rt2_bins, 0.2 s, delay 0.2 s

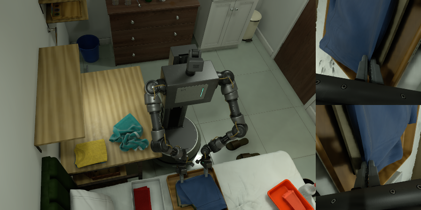R 536 -103 509, 68 -9 -73, 73 8 67, 4. L 530 96 511, 69 -9 -71, -72 -9 -69, 6. Base. Camera 1074 -505 2429, -54 16 -82, 21 98 5

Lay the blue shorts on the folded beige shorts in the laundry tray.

0 126 128 129 127 130 126 243 125 128 129 128 131 127 246 128 128 128
